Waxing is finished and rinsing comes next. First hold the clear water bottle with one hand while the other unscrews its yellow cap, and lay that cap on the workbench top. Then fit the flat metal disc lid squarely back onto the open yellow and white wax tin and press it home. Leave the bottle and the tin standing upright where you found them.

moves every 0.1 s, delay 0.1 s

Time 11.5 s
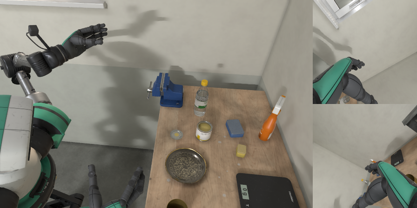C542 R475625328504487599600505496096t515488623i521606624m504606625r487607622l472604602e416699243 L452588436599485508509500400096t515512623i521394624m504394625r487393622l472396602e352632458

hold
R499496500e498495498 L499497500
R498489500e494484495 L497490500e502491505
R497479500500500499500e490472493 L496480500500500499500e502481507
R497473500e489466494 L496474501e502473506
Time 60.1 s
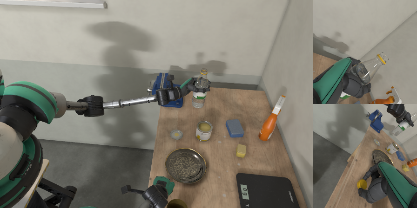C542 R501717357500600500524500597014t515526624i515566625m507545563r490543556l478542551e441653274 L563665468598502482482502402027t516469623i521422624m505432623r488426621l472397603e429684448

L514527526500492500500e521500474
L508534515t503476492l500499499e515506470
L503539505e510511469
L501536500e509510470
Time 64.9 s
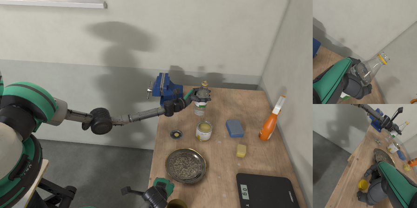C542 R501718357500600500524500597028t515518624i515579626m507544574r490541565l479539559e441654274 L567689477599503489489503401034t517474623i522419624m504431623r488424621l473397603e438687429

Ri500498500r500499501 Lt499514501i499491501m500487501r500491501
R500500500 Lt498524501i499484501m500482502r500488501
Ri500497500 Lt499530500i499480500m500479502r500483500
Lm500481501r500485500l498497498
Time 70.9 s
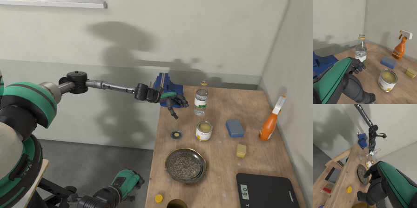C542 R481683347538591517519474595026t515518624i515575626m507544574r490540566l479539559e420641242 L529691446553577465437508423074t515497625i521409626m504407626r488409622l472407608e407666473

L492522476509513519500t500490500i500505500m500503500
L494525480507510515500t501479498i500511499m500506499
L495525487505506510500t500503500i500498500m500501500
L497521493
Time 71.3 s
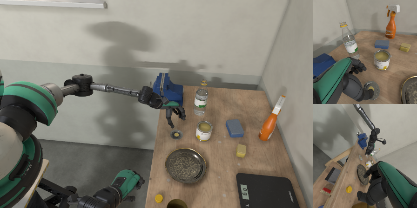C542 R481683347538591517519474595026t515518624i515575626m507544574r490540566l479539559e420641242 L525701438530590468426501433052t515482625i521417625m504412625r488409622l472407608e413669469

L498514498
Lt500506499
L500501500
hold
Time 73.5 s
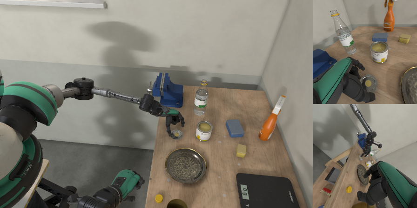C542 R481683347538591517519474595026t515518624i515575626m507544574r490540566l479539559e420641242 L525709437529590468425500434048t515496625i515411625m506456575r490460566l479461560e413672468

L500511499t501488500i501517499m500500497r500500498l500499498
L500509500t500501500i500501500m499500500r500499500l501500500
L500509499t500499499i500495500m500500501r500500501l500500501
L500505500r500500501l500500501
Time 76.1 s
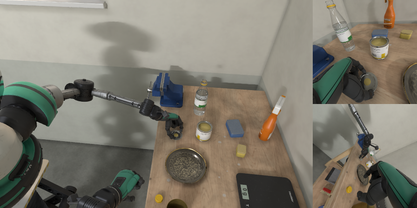C542 R481683347538591517519474595026t515518624i515575626m507544574r490540566l479539559e420641242 L525716437529590468425500434034t516487624i516421625m506456569r490460561l479460555e413674467

L500503500
Lm500500497r500499497l500499498
hold
Lm500500497l500499498
hold
Lm500499498r499499499l500499499
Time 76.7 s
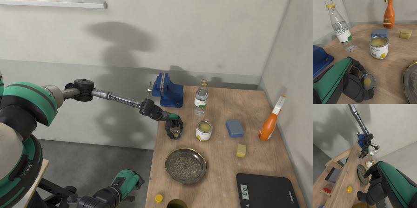C542 R481683347538591517519474595026t515518624i515575626m507544574r490540566l479539559e420641242 L525716437529590468425500434034t516487624i516421625m506456563r490459557l478459551e413674467

L500502499
L500500499
L500496499r500498499
L500486500
L500474500
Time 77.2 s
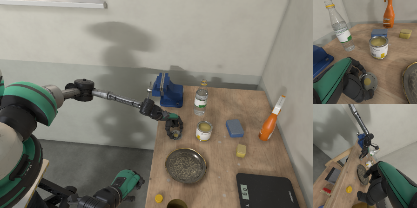C542 R481683347538591517519474595026t515518624i515575626m507544574r490540566l479539559e420641242 L525715437528590468425500434034t516487624i516421625m506455562r490457556l478458551e413673467

L500464500
L502459500
L508458501
L515462502
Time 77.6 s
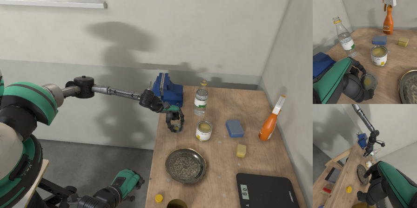C542 R481683347538591517519474595026t515518624i515575626m507544574r490540566l479539559e420641242 L526699437528590468425500434034t516487624i516421625m506455562r490457556l478458551e415669468

L528474505500501500500
L540485508500502500500
L549496509500503501500
L551500510500503500500
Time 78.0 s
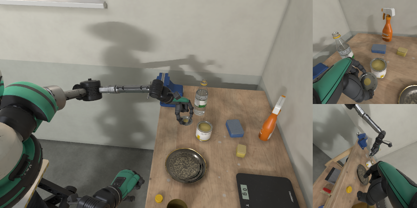C542 R481683347538591517519474595026t515518624i515575626m507544574r490540566l479539559e420641242 L540691440527591467423499436034t516487624i516421625m506455562r490457556l478458551e428670460

L543503508
L531502506501501499500
L516501504
hold
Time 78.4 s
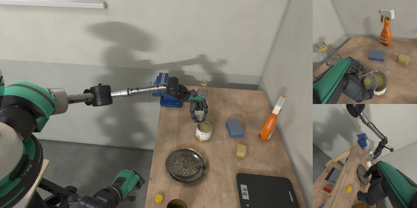C542 R481683347538591517519474595026t515518624i515575626m507544574r490540566l479539559e420641242 L554691442525591466422499438034t516487624i516421625m506455562r490457556l478458551e437668451

hold
hold
hold
L500500500
hold
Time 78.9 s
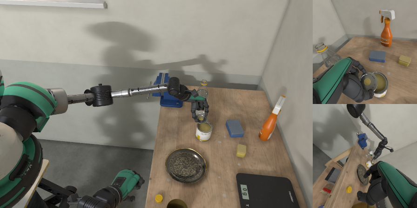C542 R481683347538591517519474595026t515518624i515575626m507544574r490540566l479539559e420641242 L554692443526591467422500438034t516487624i516421625m506455562r490457556l478458551e438668450

L500500500
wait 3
L502501496
L505502492
L509504488
L511505485
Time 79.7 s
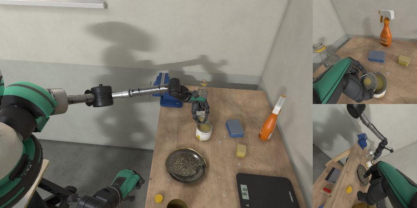C542 R481683347538591517519474595026t515518624i515575626m507544574r490540566l479539559e420641242 L555693441526591467422500438034t516487624i516421625m506455562r490457556l478458551e440668448

L509507486
L506509490
L503508496
L501505498
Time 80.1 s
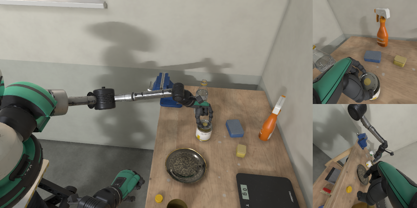C542 R481683347538591517519474595026t515518624i515575626m507544574r490540566l479539559e420641242 L559695436526591467422500438034t516487624i516421625m506455562r490457556l478458551e442668444

hold
hold
hold
L499502500
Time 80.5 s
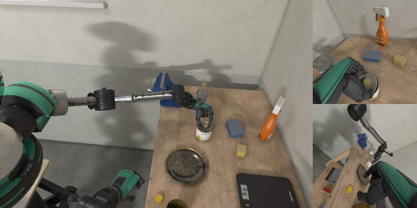C542 R481683347538591517519474595026t515518624i515575626m507544574r490540566l479539559e420641242 L559697436526591467422500438034t516487624i516422625m506455562r490457556l478458551e443669444

L499504501
L499507501
L499509500
L499511500
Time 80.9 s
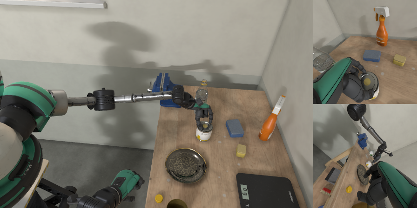C542 R481683347538591517519474595026t515518624i515575626m507544574r490540566l479539559e420641242 L559697436527590467422500438034t516487624i516422625m506455562r490457556l478458551e442669444

L499514500
L500515500
L500516500
L500517500
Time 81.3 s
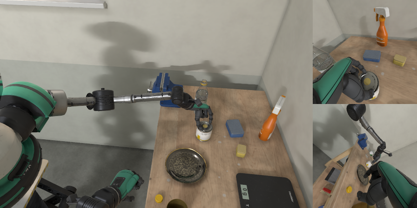C542 R480683347538591517519474595026t515518624i515575626m507544574r490540566l479539559e420641242 L559698436528590467422501438034t517487624i516421625m506455562r490457556l478458551e442670444

L500518500
L500519500
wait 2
L501514499
L501509499t498492500
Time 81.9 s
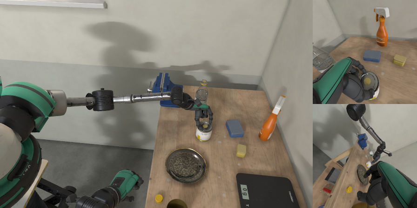C542 R480683347538591517519474595026t515518624i515575626m507544574r490540566l479539559e420641242 L559698436529590466422502438034t518487624i517421625m506455562r490457556l478458551e442670444

L501506499t498496500i499504500m500501503r500501502l500501501
L500505500t498503500i499496500m500502507r500502506l501501503
L500504500t499508500i499490500m500500508r500503507l501503506
Lt499509500i499489500m500499507r500502507l501502507
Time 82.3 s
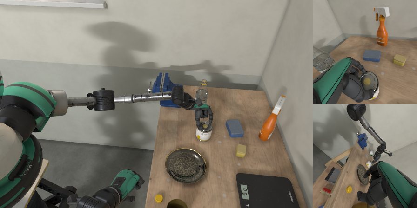C542 R481683347538591517519474595026t515518624i515575626m507544574r490540566l479539559e420641242 L559698436527590467422501438034t516487624i516421625m506456565r490458558l478459552e442670444

L500503500t498509500i498487500m500500506
L501500500t498506500i499492500
L501493500i500499500r500500502l500500501
L500486500t500499500i501502500
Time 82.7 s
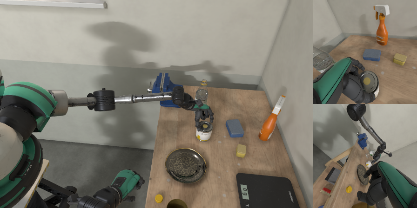C542 R481683347538591517519474595026t515518624i515575626m507544574r490540566l479539559e420641242 L559698436526591467422500438051t515498624i515408625m506457574r490460565l479461559e442669443

L499476499i500503500
L497469499t501497500
L493464498i500501500
L486464498
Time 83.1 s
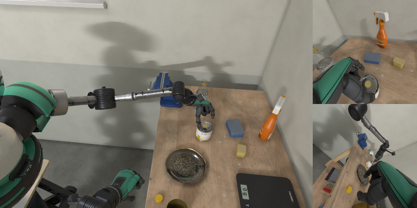C542 R481683347538591517519474595026t515518624i515575626m507544574r490540566l479539559e420641242 L558688436526591467422500438047t515496624i515411625m506457574r490460566l479461559e443666445

L478463496
L470465495
L465467494e484496522
L465470494e484495521
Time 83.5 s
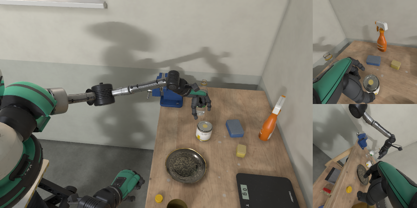C542 R481683347538591517519474595026t515518624i515575626m507544574r490540566l479539559e420641242 L550676434527591467422500437047t515495624i515411625m506457574r490460566l479461559e440665450

L471475494
L479483496
L489491498
hold
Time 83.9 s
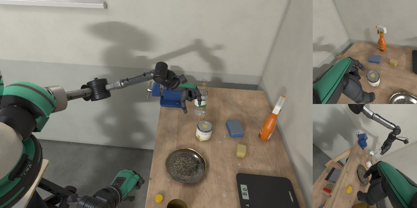C542 R481683347538591517519474595026t515518624i515575626m507544574r490540566l479539559e420641242 L538665432527591467422501437047t515495624i515411625m506457574r490460566l479461559e434664457

hold
hold
hold
hold
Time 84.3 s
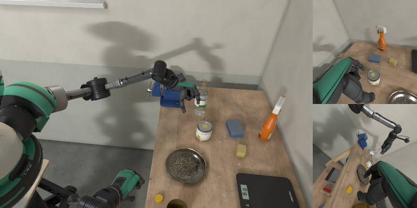C542 R481683347538591517519474595026t515518624i515575626m507544574r490540566l479539559e420641242 L538665432526591467422500438047t515495624i515411625m506457574r490460566l479461559e434664457

hold
hold
hold
hold
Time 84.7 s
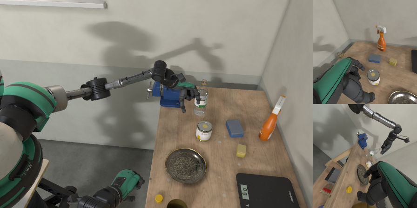C542 R481683347538591517519474595026t515518624i515575626m507544574r490540566l479539559e420641242 L537665432526591467422500438047t515495624i515411625m506457574r490460566l479461559e434664457

hold
hold
hold
hold
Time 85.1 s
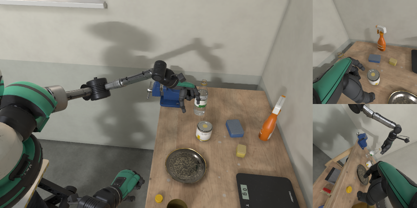C542 R481683347538591517519474595026t515518624i515575626m507544574r490540566l479539559e420641242 L537665432526591467422500438047t515495624i515411625m506457574r490460566l479461559e434664457

done
